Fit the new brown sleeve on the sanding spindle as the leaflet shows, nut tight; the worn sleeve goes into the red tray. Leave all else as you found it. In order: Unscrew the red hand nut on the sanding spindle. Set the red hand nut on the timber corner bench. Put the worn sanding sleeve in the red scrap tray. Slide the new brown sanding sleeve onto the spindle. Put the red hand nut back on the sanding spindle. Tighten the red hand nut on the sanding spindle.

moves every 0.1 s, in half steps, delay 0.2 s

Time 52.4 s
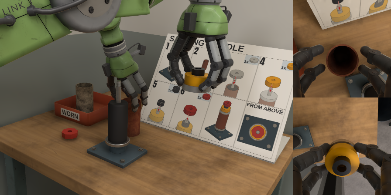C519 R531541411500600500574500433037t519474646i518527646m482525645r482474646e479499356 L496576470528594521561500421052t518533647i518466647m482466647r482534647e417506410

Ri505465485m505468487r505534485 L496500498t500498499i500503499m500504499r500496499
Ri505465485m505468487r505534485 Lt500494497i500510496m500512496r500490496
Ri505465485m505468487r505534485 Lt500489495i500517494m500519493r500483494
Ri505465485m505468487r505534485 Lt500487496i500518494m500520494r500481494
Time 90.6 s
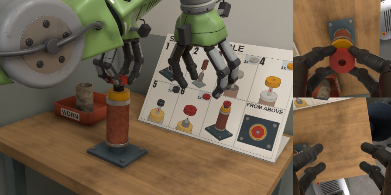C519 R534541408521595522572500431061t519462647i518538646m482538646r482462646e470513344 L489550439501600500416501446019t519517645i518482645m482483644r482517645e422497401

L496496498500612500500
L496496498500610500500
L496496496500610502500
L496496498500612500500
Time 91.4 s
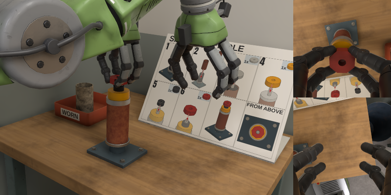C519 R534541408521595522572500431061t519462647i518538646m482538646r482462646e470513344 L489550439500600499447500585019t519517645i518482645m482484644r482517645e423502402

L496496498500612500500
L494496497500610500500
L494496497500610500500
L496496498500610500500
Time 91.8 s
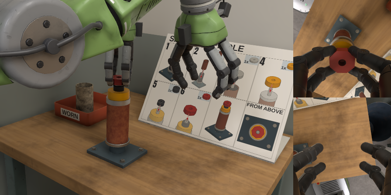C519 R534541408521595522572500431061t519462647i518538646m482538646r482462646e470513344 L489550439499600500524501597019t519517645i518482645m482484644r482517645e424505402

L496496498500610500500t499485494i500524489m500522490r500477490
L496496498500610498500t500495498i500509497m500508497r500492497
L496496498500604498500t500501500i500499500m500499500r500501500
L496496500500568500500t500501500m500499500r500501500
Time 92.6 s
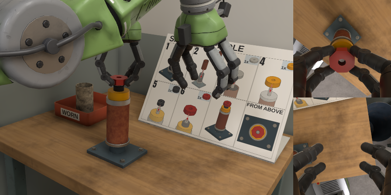C519 R534541408521595522572500431061t519462647i518538646m482538646r482462646e470513344 L489550439499600500599501514024t519520645i518479646m482481645r482520645e425507402

Lt499506501m500492501
L496500498500492500500m500495501
L496500498500456500500i500499501m500498501
L496498498500416500500
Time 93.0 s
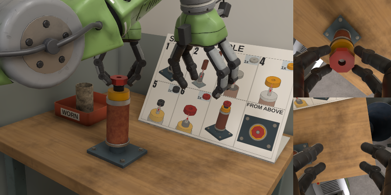C519 R534541408521595522572500431061t519462647i518538646m482538646r482462646e470513344 L489549439500600500599500515039t519527646i518473646m482473646r482527646e425507402

L496498498502396500500
L494498497502390500500
L496498498500390498500
L496498498500390498500
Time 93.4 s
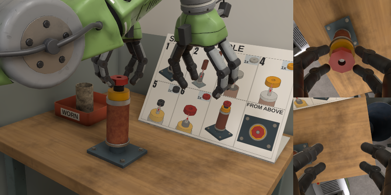C519 R534541408521595522572500431061t519462647i518538646m482538646r482462646e470513344 L489550439499600500574500567040t518528646i518472647m482472647r482527646e424505402

L496498498500390500500
L496498500500390500500e502488500
L496498500500390500500
L496498500500390500500
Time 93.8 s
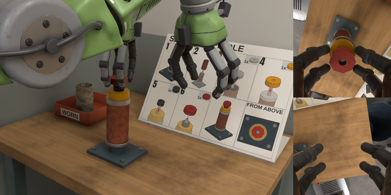C519 R534541408521595522572500431061t519462647i518538646m482538646r482462646e470513344 L489550439500600500504500600039t518528646i518472647m482472647r482527646e423502401

L496498498502390500500
L496498498502390500500
L496498498500390500500
L496498498500390498500e500484502
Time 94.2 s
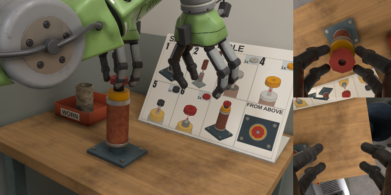C519 R534541408521595522572500431061t519462647i518538646m482538646r482462646e470513344 L489550439499600501432499573039t518528646i518472647m482472647r482527646e423499401

L496498500500390498500
L496498500500390500500
L496498500500390500500
L496496498500390500500
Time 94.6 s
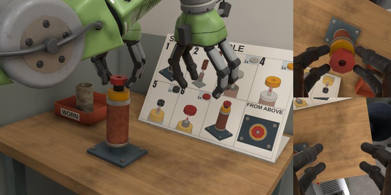C519 R534541408521595522572500431061t519462647i518538646m482538646r482462646e470512344 L489550439500600500400500503039t518528646i518472647m482472647r482527646e422495401

L496498498502390498500
L496498498502388500500
L496498498500390500500
L496496500500390498500
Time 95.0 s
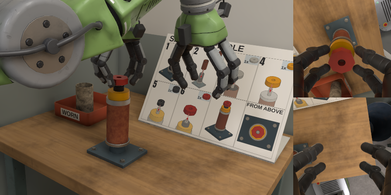C519 R534541408521595522572500431061t519462647i518538646m482538646r482462646e470512344 L489550439500600500428500431039t518528646i518472647m482472647r482527646e422490401

L496500500500390498500
L496500498500390500500
L496498498500390500500
L496498498500390500500t500498500i500503500m500503500r500498500
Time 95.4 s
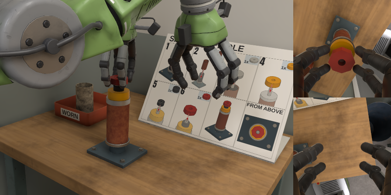C519 R534541408521595522572500431061t519462647i518538646m482538646r482462646e470512344 L489550439500600500499500400039t518528646i518472647m482472647r482527646e422487401

L496498500500390500500t500492500i500509500m500509500r500492500
L496498500502398500500t500489500i500513500m500512500r500489500
L496498498502434500500t500489500i500512500m500512500r500489500
L496498498500474500500t500497499i500506498m500505498r500496499
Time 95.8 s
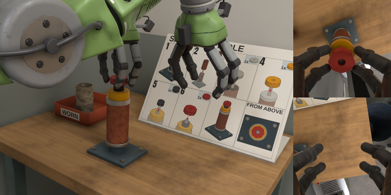C519 R534541408521595522572500431061t519462647i518538646m482538646r482462646e470512344 L489550439500600500570500428029t518523646i518478647m482477647r482523646e422487401

Lt500489495i500518491m500517492r500484493
L496500498500500500500t500481490i500530483m500529484r500472485
Lt500484492i500524488m500523489r500477489e502550500
Lt499486493i500523489m500521490r500478490
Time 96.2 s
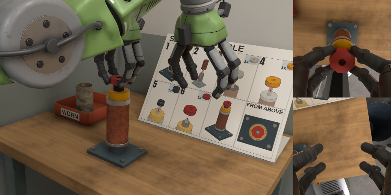C519 R534541408521595522572500431061t519462647i518538646m482538646r482462646e470513344 L489550439500600500583500444020t519518646i518483646m482482646r482518646e422487401

Lt499486494
L496496498500508500500
L496496498500544500500
L496496498500584500500m500521491
L496496498500606498500t499485494i500525488m500523490r500477489
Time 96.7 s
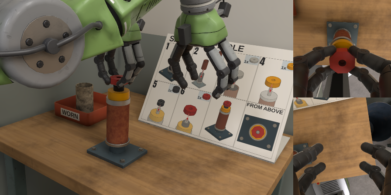C519 R534541408521595522572500431061t519462647i518538646m482538646r482462646e470512344 L489550439500600500580500440019t519517645i518483646m482483645r482518645e422488401

L496496498500612498500t499482492i500528486m500526487r500473487
L496496498500612500500t499480491i500531483m500529485r500470484
L496496498500612500500t499479490i500533482m500531484r500469483
L496496498498612500500
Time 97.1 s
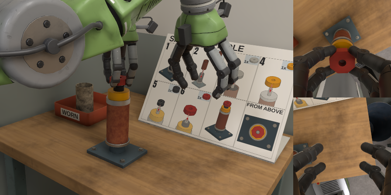C519 R534541408521595522572500431061t519462647i518538646m482538646r482462646e470512344 L489550439500600500518500402018t519517645i518483646m482483645r482518645e422492400

L496496498498612500500
L496496498500612500500
L494496495500612500500
L494496497500612500500
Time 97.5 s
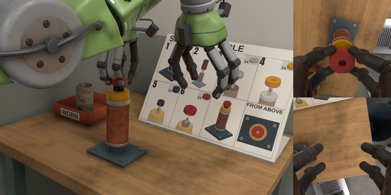C519 R534541408521595522572500431061t519462647i518538646m482538646r482462646e470512344 L489550439500600500441500419018t519517645i518483646m482483645r482517645e422495401

L496496498500610500500
L494496497500612500500
L494496497500612500500
L496496498500612500500
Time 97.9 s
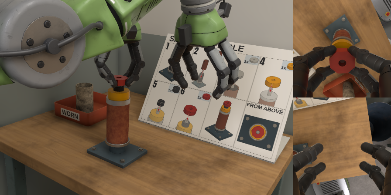C519 R534541408521595522572500431061t519462647i518538646m482538646r482462646e470512344 L489550439500600500401500485018t519517645i518483646m482483645r482517645e422499401

L496496498500612500500
L494496497500612500500
L494496497500610500500
L496496498500610502500
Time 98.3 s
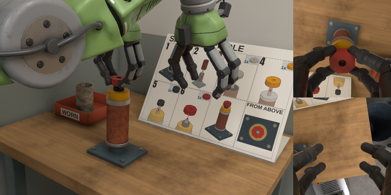C519 R534541408521595522572500431061t519462647i518538646m482538646r482462646e470512344 L489550439500600500421500561018t519517645i518483646m482483645r482517645e423502401

L496496498500612500500
L494496497500612500500t499482492i501529485m501527487r501472486
L494496497500612500500t499487494i501523489m501520491r501478490
L496496498500612500500t499484493i501526487m501523489r501475488
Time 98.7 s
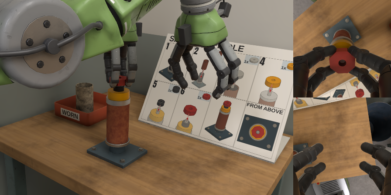C519 R534541408521595522572500431061t519462647i518538646m482538646r482462646e470512344 L489550439500600500488500599018t519517645i518483646m482483645r482518645e423504401

L496496498500610500500t499482492i501530485m501527487r501471486
L496496498500598500500t499479490i501533482m501530484r501468483
L496496498500584500500i501533482m501529485r501468483
L496496500500576498500t498480490i501533482m501529485r501468483
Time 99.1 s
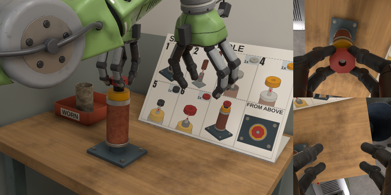C519 R534541408521595522572500431061t519462647i518538646m482538646r482462646e470512344 L489550439500600500561500579018t520517645i518483646m482484645r482518645e424506402

L496496500500576498500i501533481m501528485r501468483
L496494500500576500500
L496496500500572500500
L496496500500548498500
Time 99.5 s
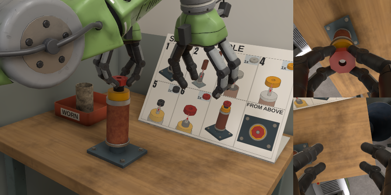C519 R534541408521595522572500431061t519462647i518538646m482538646r482462646e470512344 L489550439500600500593500537018t520516645i518483646m482485645r482518645e424507402

L496494500500522498500i501535481m501528485r501468483
Lt497481491i501535481m501528486r501467483
Li501535481m501527486r501467483
Lt498486494i501527487m501521490r501474488
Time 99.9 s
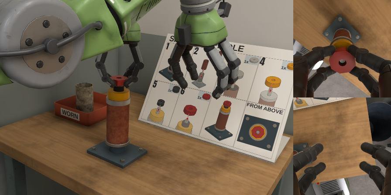C519 R534541408521595522572500431061t519462647i518538646m482538646r482462646e470512344 L489550439500600500599500513018t521516645i518482646m482485645r482518645e424508402

Lt499495498i500510497m500508497r500491497
Lt500501500i500500501m500499500r500501500
L496496500i500499500m500499500r500501500
Lt499502500i500499500m500498500r500501500
Lt499502500i500499499m500498500r500501500
Lt499506500i500495499m500493500r500505500
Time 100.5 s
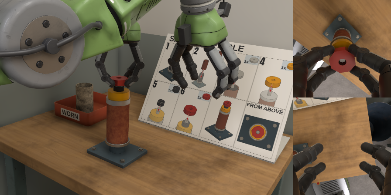C519 R534541408521595522572500431061t519462647i518538646m482538646r482462646e470512344 L489550439500600500599500511022t522517645i518479647m482483645r482520646e424508402

Lt498515500i500488499m500484500r500512500
Lt498517501i500489500m500482500r500511501
Lt498509501m500488501
L496494498t499501501i500498501m500497501
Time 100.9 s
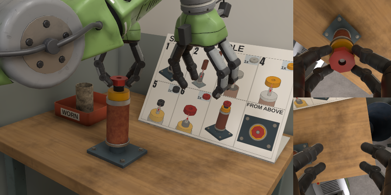C519 R534541408521595522572500431061t519462647i518538646m482538646r482462646e470512344 L489550439500600500599500510042t520529645i518471646m482472646r482528646e424508402

L496468498m500502501
L492440501502498500500
L472432515504488496500
L450442533509478491500e463488506
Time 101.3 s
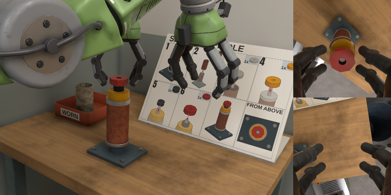C519 R534541408521595522572500431061t519462647i518538646m482538646r482462646e470512344 L489546439501600500599499510050t519533646i518467647m482466647r482533647e424505402

Re502500502 L433468545511472487500
L424488551512468485500
L424506553510466485500
L428500555510466485500
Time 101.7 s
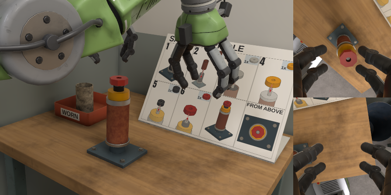C519 R534541408521595522572500431061t519462647i518538646m482538646r482462646e470513344 L480537446507599507596491525050t519533647i518467647m482467647r482533647e415508403

L428502553508468485500
L430502551508468483500
L435502546508472485500
L446502535505478486500
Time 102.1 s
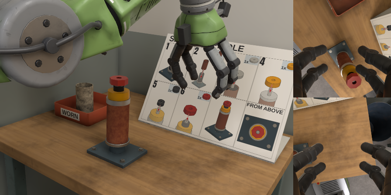C519 R534541408521595522572500431061t519462647i518538646m482538646r482462646e470512344 L465537458517597516586478546050t519533647i518467647m482467647r482533647e403517405

L468500519503486492500
hold
L498498500
hold
